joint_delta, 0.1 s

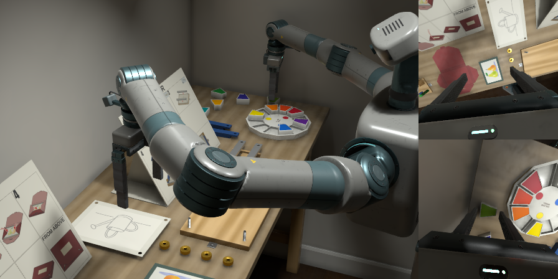R joints 81 50 -67 33 -107 93 144, 675 -694 51, 0 0 -100, -28 96 0, 65. L joints 137 63 -121 106 113 -97 39, 515 423 279, 0 0 -100, 0 -100 0, 128. Torso joints 619. Base. Camera -204 1402 1052, 43 -77 -47, -87 -49 2

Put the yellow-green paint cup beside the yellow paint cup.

R496500500500501496500500 B500500500
